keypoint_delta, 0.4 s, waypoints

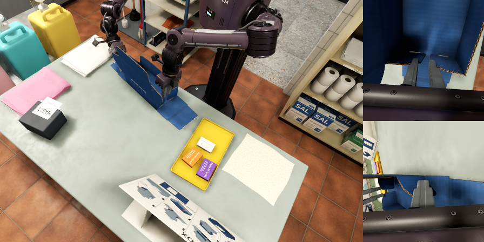R -218 846 807, 32 59 -74, -44 79 44, 0. L 3 815 652, -10 99 -9, 70 13 70, 19. Base. Camera 1749, 8 85 53, 100 -9 0

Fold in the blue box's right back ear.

R552501481502499500502499500 L500514497508500505501500498 B500500500
